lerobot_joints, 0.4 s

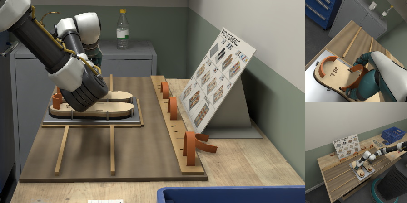R joints 6 39 114 34 -79 15, 464 -377 105, 0 0 -100, 100 0 0, 61, tips 15 9 124, 23 84 126, 6 84 125, -10 43 56, -22 42 50. Torso joints 444. Base. Camera -1181 -465 525, 95 -8 -29, -8 -100 3
{"j1.pos": 6.3, "j2.pos": 39.5, "j3.pos": 114.2, "j4.pos": 33.8, "j5.pos": -78.9, "j6.pos": 15.3, "grip.pos": 63, "thumb_x.pos": 15.4, "thumb_y.pos": 8.9, "thumb_z.pos": 124.5, "index_x.pos": 23.4, "index_y.pos": 84.4, "index_z.pos": 125.5, "middle_x.pos": 6.1, "middle_y.pos": 84.3, "middle_z.pos": 125.3, "ring_x.pos": -10.1, "ring_y.pos": 43.3, "ring_z.pos": 55.5, "little_x.pos": -22.0, "little_y.pos": 41.8, "little_z.pos": 50.5, "t1.pos": 444.1, "forward.pos": 0.0, "left.pos": 0.0, "turn_left.pos": 0.0}

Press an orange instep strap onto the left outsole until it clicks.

{"j1.pos": 6.2, "j2.pos": 39.0, "j3.pos": 114.1, "j4.pos": 33.5, "j5.pos": -78.9, "j6.pos": 15.0, "grip.pos": 48, "thumb_x.pos": 16.4, "thumb_y.pos": 32.2, "thumb_z.pos": 121.4, "index_x.pos": 22.5, "index_y.pos": 72.7, "index_z.pos": 124.6, "middle_x.pos": 6.0, "middle_y.pos": 71.5, "middle_z.pos": 123.3, "ring_x.pos": -10.2, "ring_y.pos": 43.6, "ring_z.pos": 55.3, "little_x.pos": -21.6, "little_y.pos": 41.8, "little_z.pos": 50.5, "t1.pos": 444.1, "forward.pos": 0.1, "left.pos": 0.0, "turn_left.pos": 0.0}
